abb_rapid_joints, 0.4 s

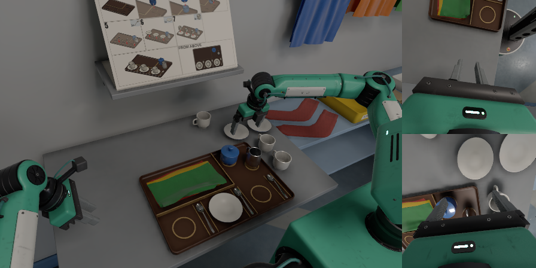R joints 107 32 -101 98 -83 82 -115, 618 -119 113, 15 0 -99, 1 -100 0, 110. L joints 71 91 -56 103 122 -96 -71, 444 487 156, 1 -49 -87, -100 0 -1, 30. Torso joints 477. Base. Camera 0 461 774, 65 -39 -65, -46 -88 8
T_ROB_R: MoveAbsJ [107.5,32.0,-101.0,98.0,-83.4,82.4,-115.4], vmax, fine, tool0;
T_ROB_R: g_MoveTo 110.0;
T_ROB_L: MoveAbsJ [71.0,90.5,-55.6,103.4,122.1,-96.0,-71.3], vmax, fine, tool0;
T_ROB_L: g_MoveTo 29.8;
Set_torso [477.2];
Set_base [0.0,0.0,0.0];

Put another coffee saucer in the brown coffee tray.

T_ROB_R: MoveAbsJ [104.1,32.6,-102.0,91.1,-86.6,79.8,-122.4], vmax, fine, tool0;
Set_base [0.0,-0.1,0.0];
